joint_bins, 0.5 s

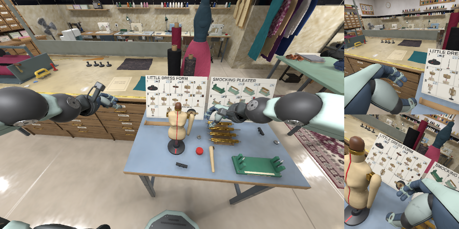R joints 148 48 52 124 43 -4 -4, 472 -121 261, -1 43 -90, 100 3 0, 37, tips 13 14 104, 20 64 105, 5 65 105, -8 34 55. L joints 170 60 40 132 62 10 34, 484 263 321, 50 -50 -71, -70 -71 0, 35, tips 13 -15 104, 20 -63 105, 5 -63 105, -8 -34 55. Torso joints 733. Base. Head 5 44. Camera 134 6 620, 71 6 -70, 8 -100 0

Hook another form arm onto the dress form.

123 159 108 131 113 104 33 120 128 128 128 128 128 128 128 128 128 128 128 128 128 128 128 128 128 128 129 112 128 128 128 128 128 128 128 128 128 128 128 128 128 128 128 128 128 128
